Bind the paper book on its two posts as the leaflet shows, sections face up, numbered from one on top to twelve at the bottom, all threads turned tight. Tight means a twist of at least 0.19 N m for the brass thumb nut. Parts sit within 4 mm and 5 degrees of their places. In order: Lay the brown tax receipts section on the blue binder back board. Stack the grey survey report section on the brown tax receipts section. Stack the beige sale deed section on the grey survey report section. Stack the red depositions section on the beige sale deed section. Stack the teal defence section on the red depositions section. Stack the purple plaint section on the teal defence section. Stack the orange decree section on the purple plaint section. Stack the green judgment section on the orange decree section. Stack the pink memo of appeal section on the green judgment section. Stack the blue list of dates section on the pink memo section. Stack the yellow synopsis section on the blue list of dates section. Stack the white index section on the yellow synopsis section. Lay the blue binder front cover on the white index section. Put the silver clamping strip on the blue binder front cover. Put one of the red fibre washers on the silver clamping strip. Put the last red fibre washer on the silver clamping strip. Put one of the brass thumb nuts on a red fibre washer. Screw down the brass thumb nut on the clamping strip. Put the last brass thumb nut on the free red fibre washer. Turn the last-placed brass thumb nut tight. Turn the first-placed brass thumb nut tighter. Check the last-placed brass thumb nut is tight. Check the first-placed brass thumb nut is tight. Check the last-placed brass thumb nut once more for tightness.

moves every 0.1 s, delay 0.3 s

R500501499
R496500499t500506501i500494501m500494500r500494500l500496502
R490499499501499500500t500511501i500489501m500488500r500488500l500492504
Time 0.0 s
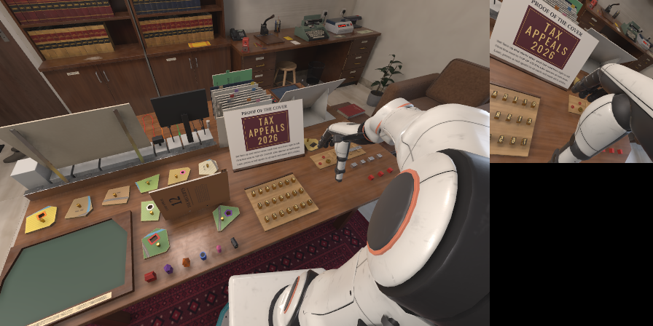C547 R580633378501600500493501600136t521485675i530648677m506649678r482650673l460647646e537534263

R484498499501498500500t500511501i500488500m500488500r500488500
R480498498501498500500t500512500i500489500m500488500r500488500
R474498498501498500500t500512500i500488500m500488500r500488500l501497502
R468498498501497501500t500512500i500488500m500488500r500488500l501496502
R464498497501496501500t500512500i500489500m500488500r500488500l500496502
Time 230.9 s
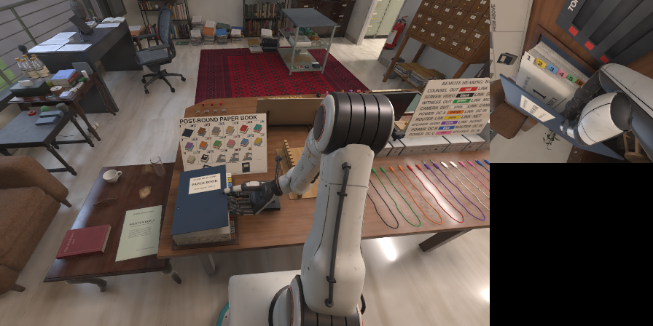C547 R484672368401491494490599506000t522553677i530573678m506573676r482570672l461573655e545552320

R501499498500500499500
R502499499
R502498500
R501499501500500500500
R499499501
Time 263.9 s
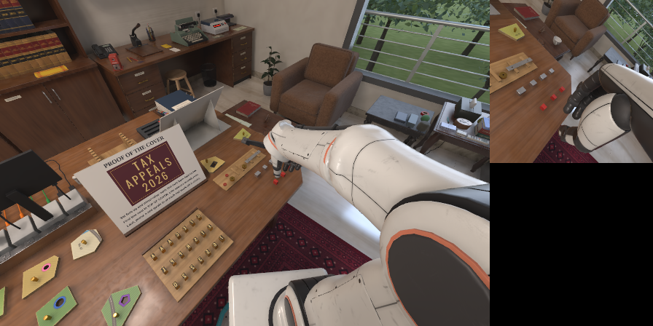C547 R536649380500600500543500590023t521544676i530589678m505589678r483590672l461592655e539534260

Rt500491502i499512503m501493495r500497499
Rt500472504i497529504m502476474r501480485l503489495
Rt500458502i494548500m502476451r503465456l509467476
Rt501457498i496542496m500482445r503473438l509465453
Rt500468495i495527495m501496460r502491444l506478444
Ri496511497m502498483r500504474l501495462
Rm501501493r500501493l499503483
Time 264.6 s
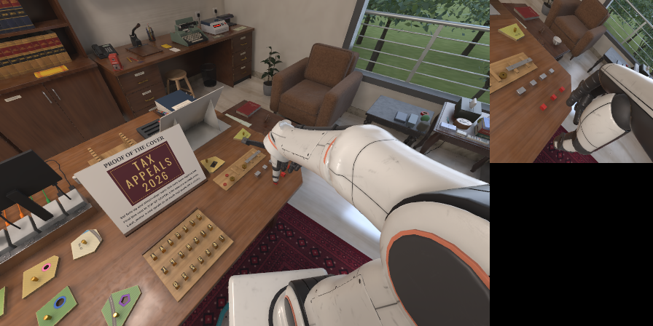C547 R536649380500600500543500590055t521516680i528620682m507566648r484565651l465575646e539534260

Rm500501496r500500497l500501495
R499501501500499500500t500504501i499497501r500500495l500501495
R497500505500497500500t500510501i500492501
R494500509500495500500t500514501i500488501
R492503514500492500500t500513500i500491499
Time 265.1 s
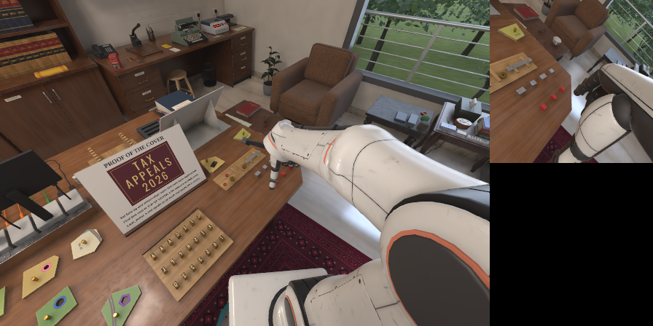C547 R536649380500600500543500590098t521485675i522646677m509561607r486556598l470555589e539534260

R491506518500490500500t500512500i500495498
R491511523500488501500t500512500i500494499
R490514526501487501500t500513500i500489500
R492515526501487500500t500511500i500487500
R493515523501487500500t500509499i500488500
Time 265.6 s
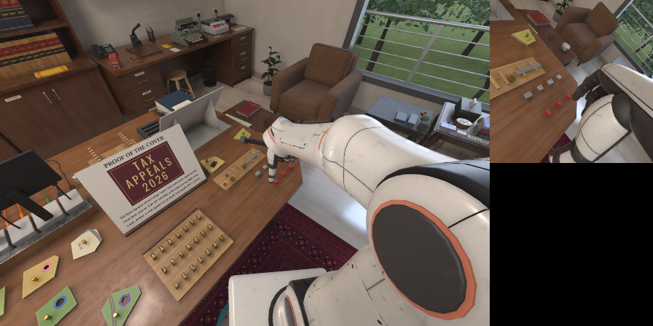C547 R532650386500600499532501595072t521503677i521631678m508562606r486557594l470556585e538534266

R493516522502488501500t500509494i500488491
R494515521502489501500t500510486i500488485
R495514519501490501500t501508486i502488481
R496513517501491501500t500502492i502490488
R496512515502492501500t501505491i502490495
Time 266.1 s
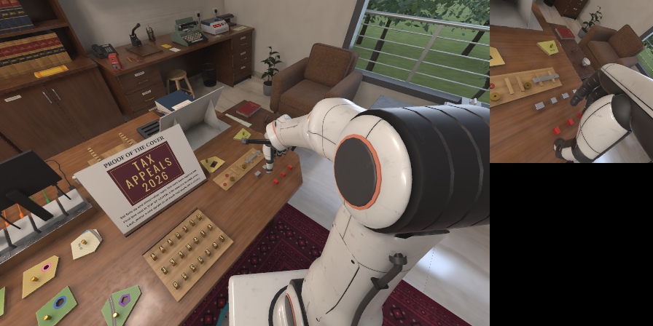C547 R527658400500600499508501600044t521521675i521612676m508562606r486557594l470556585e537535282

R497511514502492501500t502510493i501492499
R497511514501492501500t502512495
R496511515501492501500
R495513516501491501500t499493502
R495514517501490500500t500497499i501496499m500500499r500500499l500500498
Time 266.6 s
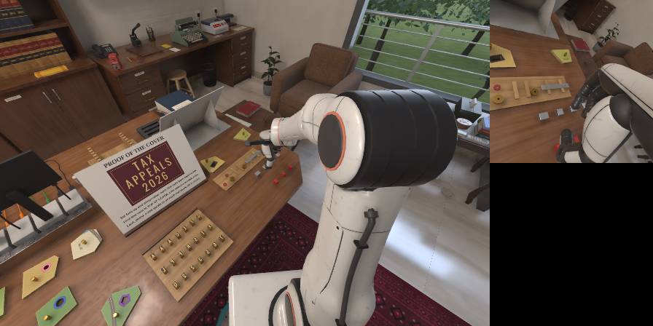C547 R525664409500600499491501600023t523533656i524594657m508562605r486557594l470556585e537539295

R494514519501489501500t500502499i500499500m500500501r499500500l501500500
R494515520501489501500t501504498i500498499m500500501r500500501
R495516521501489501500t500506499i500497499m500500498r500500498l500500499
R494517522501488501500t500503500i499500500m500501500r501500500l500499500
R493518524501487501500t500502500i500498500m500501500r500500499l500500499
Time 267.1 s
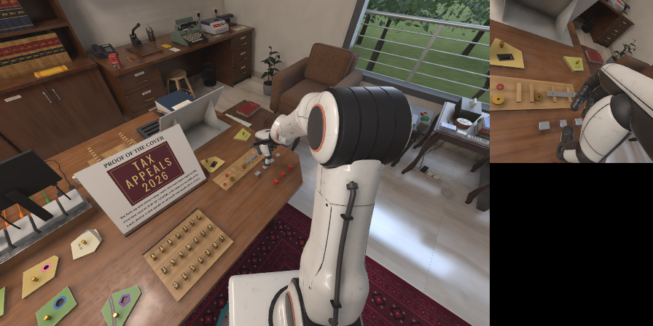C547 R522672418501600499473501596017t524537655i525590657m508561605r486557593l470556584e537544307

R493519526501486501500i500501500m500500502r500500501l500500501
R494519526502486501500m500500501
R494518525502486501500i500501500
R493517525501487501500l501500500
R493516524501488501500
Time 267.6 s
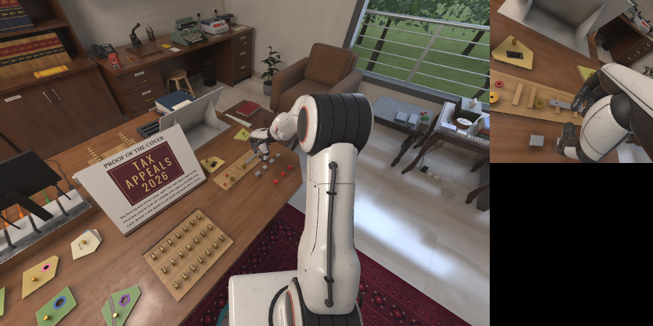C547 R519681432501600499450502587012t524542654i525590656m509562604r486557593l470555584e539556324

R495515521501489501500
R496511516501491501500
R497508513501493501500
R497506510501495501500
R498505507501497501500
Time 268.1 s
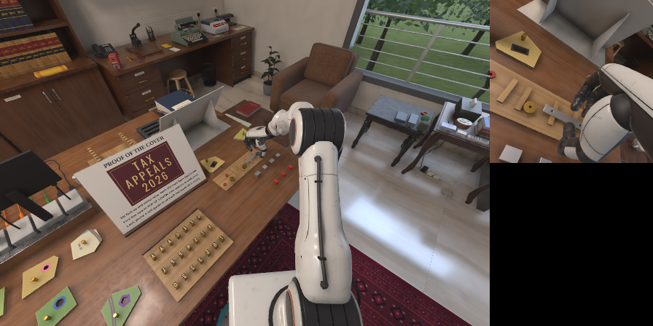C547 R516691445501600499430501572013t524542654i525591657m509562605r486557594l470555585e540572338

R499504504501498501500
hold
hold
hold
R501509500
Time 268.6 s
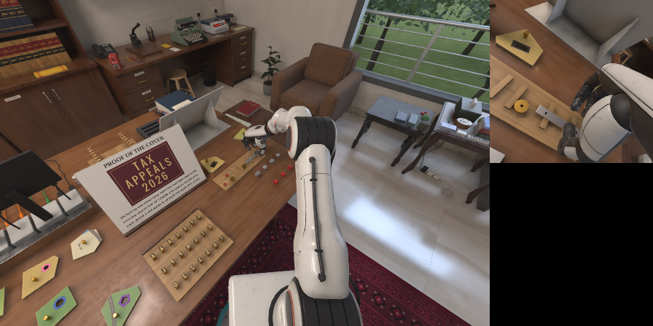C547 R514694450500600500424500565013t524542654i525591657m509562605r486557594l470555585e540580343

R502518499500501500500
R501521499500502500500
R501518499
R500514499
R500510499
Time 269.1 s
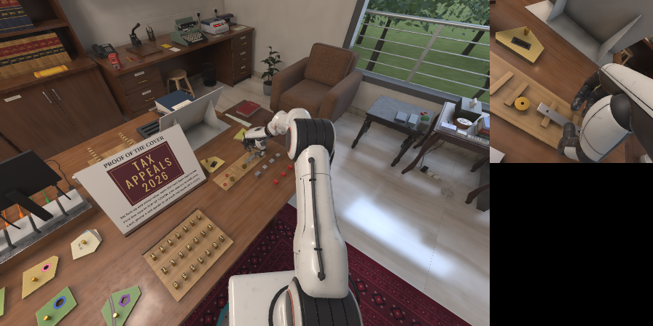C547 R514698450500600500424500565013t524542654i525591657m509562605r486557594l470555585e540582344

hold
R501502499
hold
Rt500503501i500498501
Rt500505501i500496501
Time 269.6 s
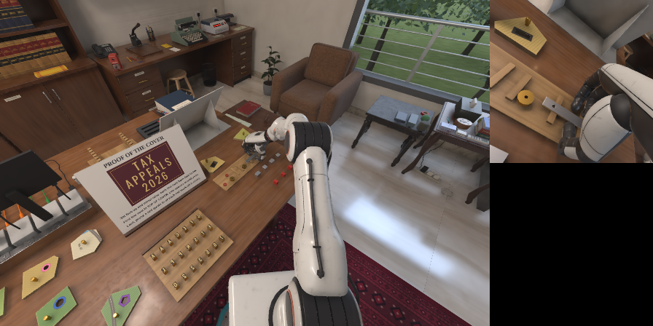C547 R514704451500600500425500566013t524542654i525591656m509562605r486557594l470555585e540585345

hold
Rt500503500i500495500
Rt500502499i500495500
Rt500502499i500495500
Rt500499500i500500501
Rt500501499i500498499r500500499l500500499
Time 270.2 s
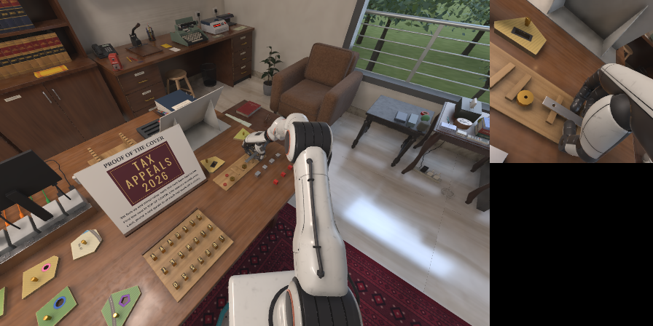C547 R514704451500600500425500566006t524547655i525587656m509561605r486557594l470555585e540585345

Rt501504498i501496498m500500496r500500496l500500497
Rt501506497i501494497l501500496
Rm500500495r500500496l501501496
Rt501506498i501494498m500500495r500500496l501501496
Rr500500496
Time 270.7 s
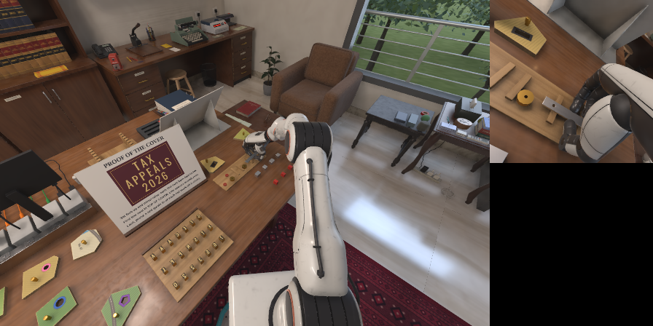C547 R514704451500600500425500566003t524548654i525584656m509562604r486557592l470555583e540585345

Rm500500496r500501496l500501497
Rt501507498m500500496r500501496l500501497
hold
R500497499i501494498m500500496r499501497l500501497
R500492499
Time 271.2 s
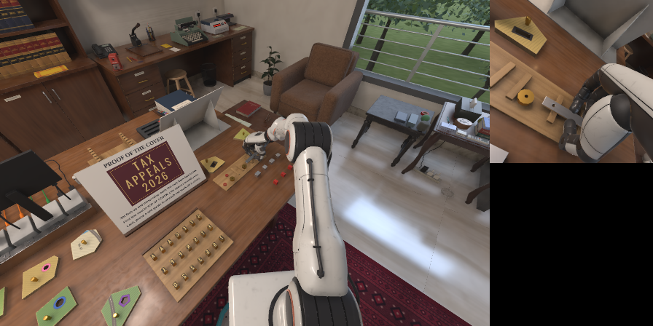C547 R514704450500600500425500566002t525549654i526583655m509562596r486557585l470557577e540585345

R500487499m500501497r499502498l500501498
R501485498500501500500
R503480490500506500500m500502498r500502498l500501499
R506473481500512500500
R509467471500518500500
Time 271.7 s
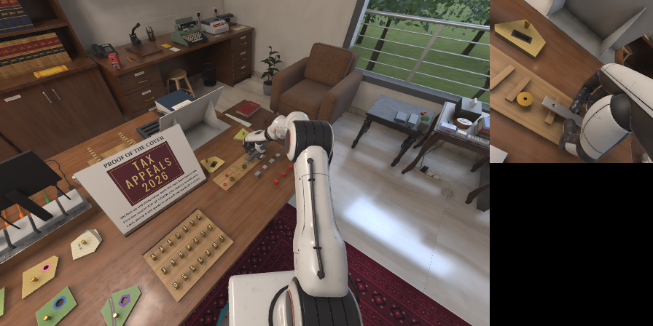C547 R514701450500600500425500566002t525549654i526583656m509562591r486558581l469559573e540583344

R511465464500521499500
R512465460499522499500
R513466457499523500500
R512470459499521500500
R511475464498518499500
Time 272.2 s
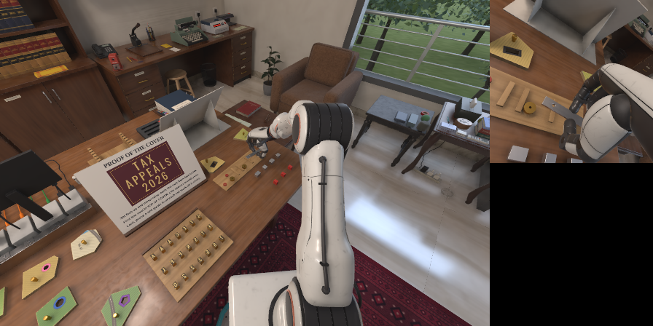C547 R518686439500600501444499583003t525549654i526583656m509564589r486560579l469560572e539562330

R509481470498515499500
R508485475498512499500
R508487478498510499500
R508488479499510499500
R508488479499510499500
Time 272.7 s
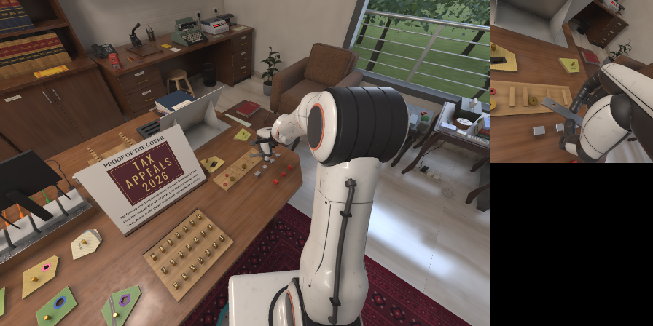C547 R524670419499600502480498598003t525549654i526583656m509564589r486560579l469560572e537543306

R508487478499511499500
R508485477498512499500
R509484475498513499500
R511481469499515499500
R513479463499518499500
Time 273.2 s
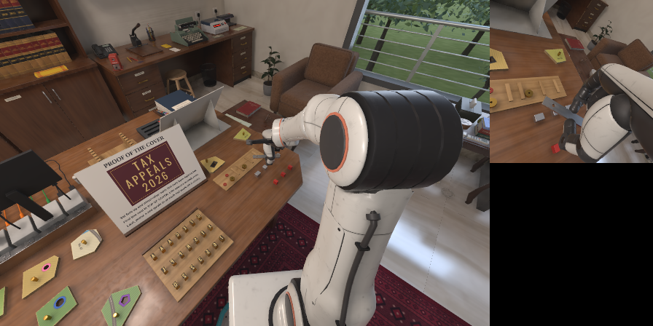C547 R528662408499600501500499600003t525549654i526583656m509564589r486560579l469560572e537537291

R513481462499519499500
R513486463499518499500
R510492471499514499500
R507498481498509499500
R504502491498504499500
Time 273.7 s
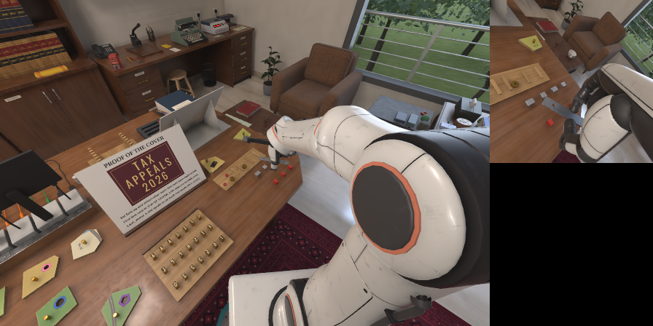C547 R533651391499600501530499595003t525549654i526583656m509564589r486560579l469560572e538534270

hold
hold
hold
hold
hold
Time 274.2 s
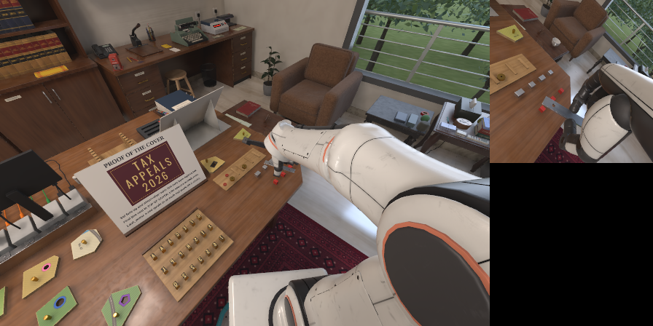C547 R537649381500600501543499590003t525549654i526583656m509564589r486560579l469560572e539534261

R500503499
hold
hold
hold
B500500501
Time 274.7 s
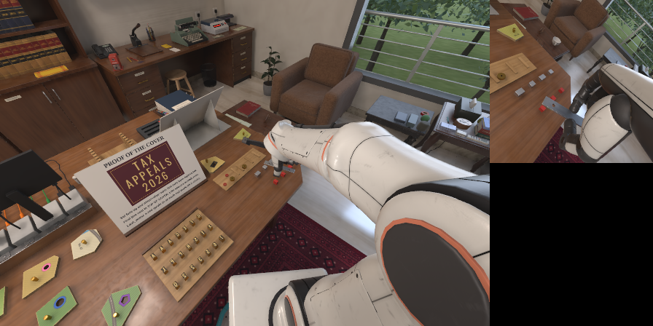C547 R536650381500600500543500590003t525549654i526583656m509564589r486560579l469560572e539534261

B500501504
B500503509
R500501500 B500505514
B500506518
B500508523
B499509528
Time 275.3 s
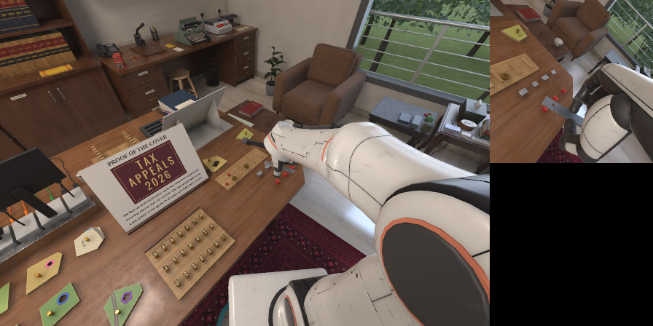C547 R536650381500600500543500590003t525549654i526583656m509564589r486560579l469560572e539534261

B499511533
B499512536
B500514541
B499516546
B499517550
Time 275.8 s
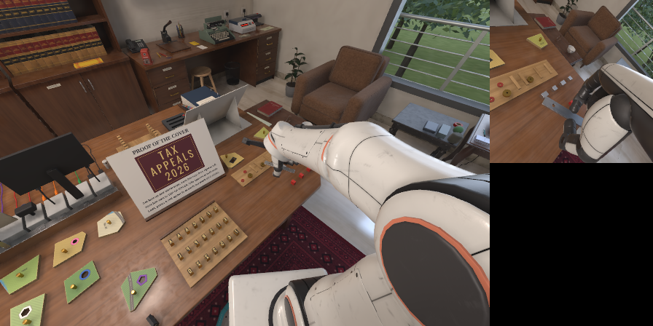C547 R536650382500600500543500590003t525549654i526583656m509564589r486560579l469560572e539534262

B499518554
B499519557
B498520560
B498521563
B498522567
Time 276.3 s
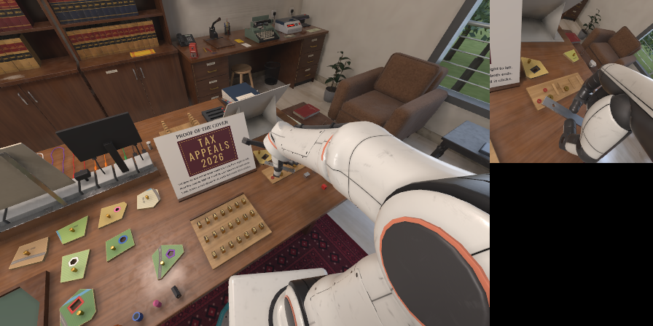C547 R536650381500600500543500590003t525549654i526583656m509564589r486560579l469560572e540534261

B498523570
B498524572
B498525575
B498526577
B497526579
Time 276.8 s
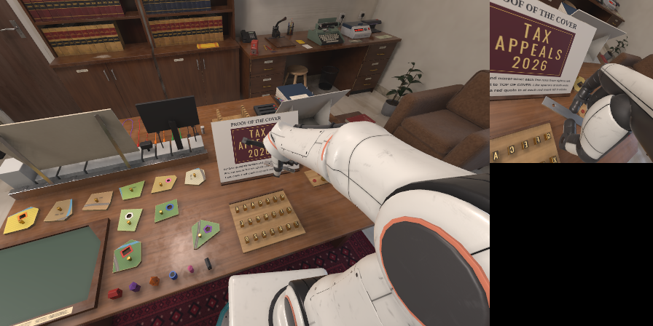C547 R536650381500600500543500590003t525549654i526583656m509564589r486560579l469560572e540534261

B497527581
B498527582
B498528585
B497529585
B497529585
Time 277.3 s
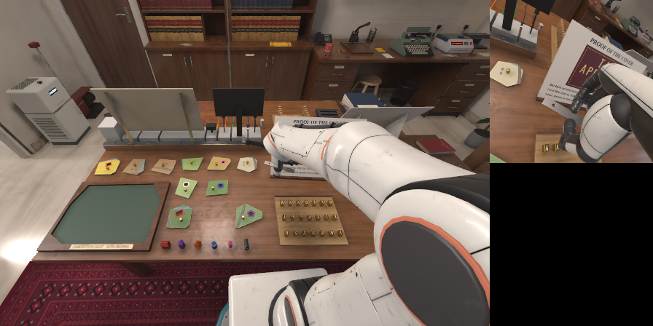C547 R536650382501600500543500590003t525549654i526583656m509564589r486560579l469560572e540534262

Rt501505498i501493496r499501500 B497528586
B497528586
B497529585
B497528584
B497528585
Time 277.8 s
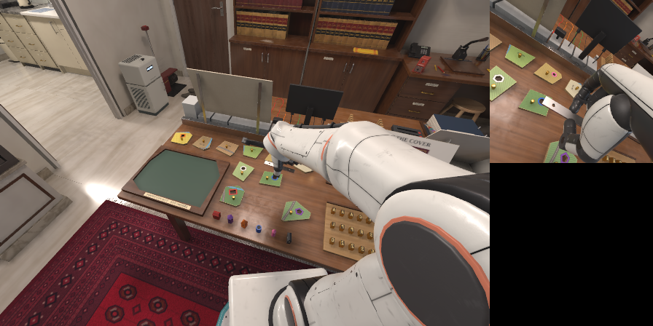C547 R536650381501600500543500590003t525549654i526583656m509564589r486560580l469560572e540534262

B498528582
B498528581
B498527581
B497526579
B497525576
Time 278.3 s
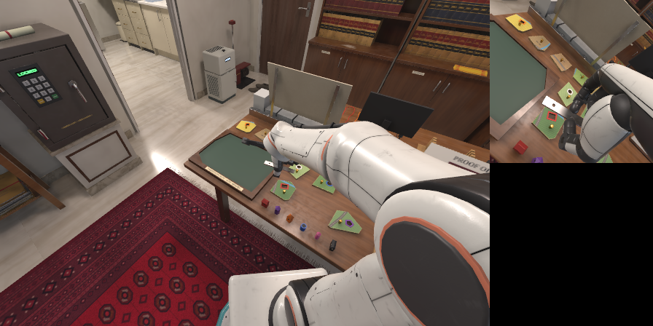C547 R536650381501600500543500590003t525549654i526583655m509564589r485561580l469560572e541534261

B497524573
B498523571
B498522568
B498522565
B499521562
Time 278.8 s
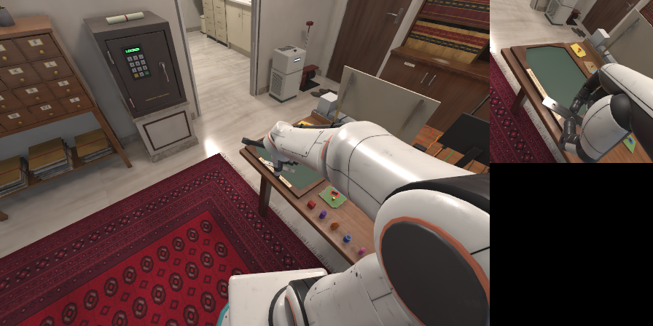C547 R537650381501600500543500590003t525549654i526583655m509564589r485561580l469560572e540534262

B499520559
B499518555
B499517551
B499516547
R501501499500500501500 B499514542
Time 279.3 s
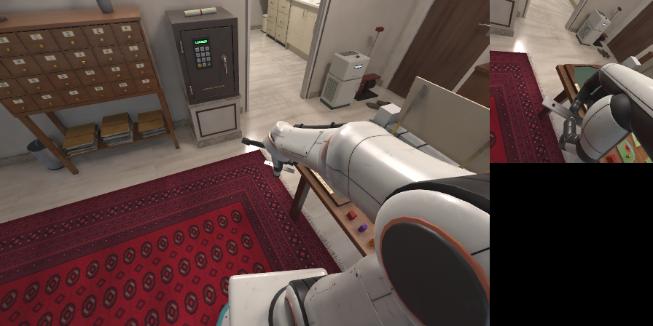C547 R536650381501600500543500590003t525549654i526583655m509564589r485561580l469560572e540534261

B499513538
R501501500 B499511534
B500510530
B500508525
B500507521
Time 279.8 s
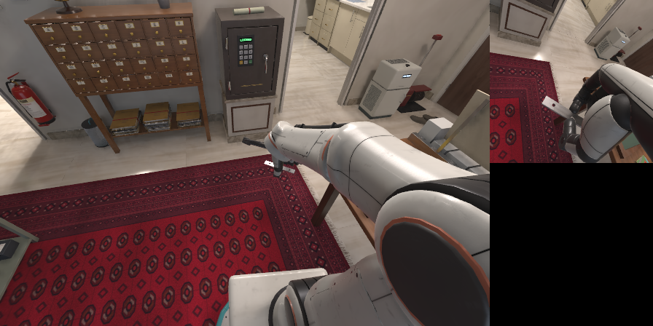C547 R537649382500600500543500590003t525549654i526583655m509564589r485561580l469560572e540534262

B500505516
B500504511
B500502505
hold
hold
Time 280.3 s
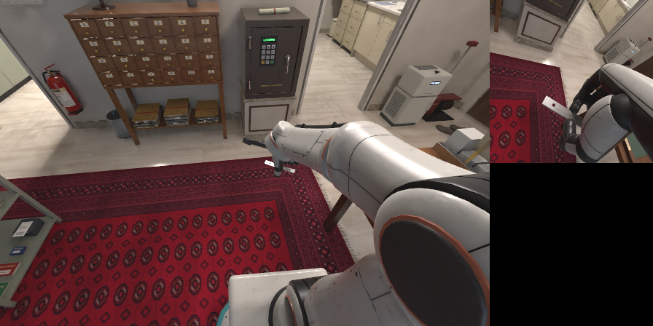C547 R537649382500600500543500590003t525549654i526583655m509564589r485561580l469560572e539534262

hold
hold
hold
B503500500
B508500500
B514499501
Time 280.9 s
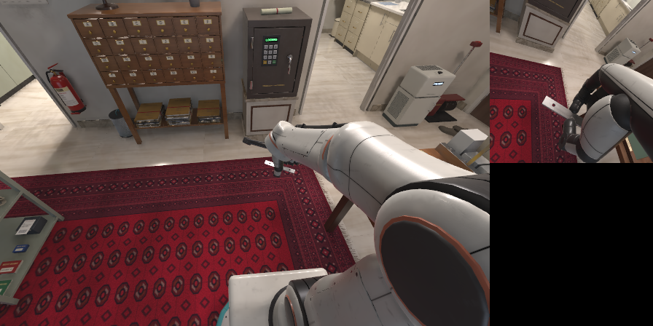C547 R537649382500600500543500590003t525549654i526583655m509564589r485561580l469560572e539534262

B520499501
B526499501
B532499501
B537499501
B542499501
